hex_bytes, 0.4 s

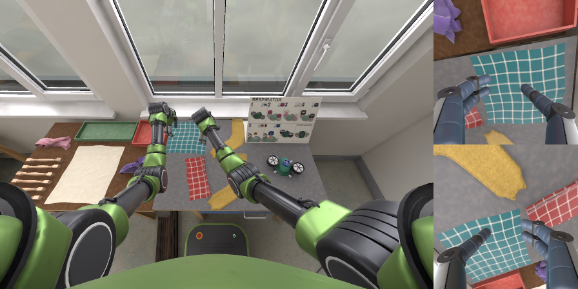R -70 766 537, -8 99 -10, -22 -11 -97, 50, tips 0 -34 146, 12 33 147, -12 33 147. L -272 766 594, -6 100 -6, 27 7 96, 50, tips 0 34 145, 12 -33 147, -12 -33 147. Base. Head 0 57. Camera 1633, 0 84 54, 100 0 0

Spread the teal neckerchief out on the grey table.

69F5918088D68A061C99180080080080080080080080080094389582E7737895CF99B800800800800800800800800800800800800800800
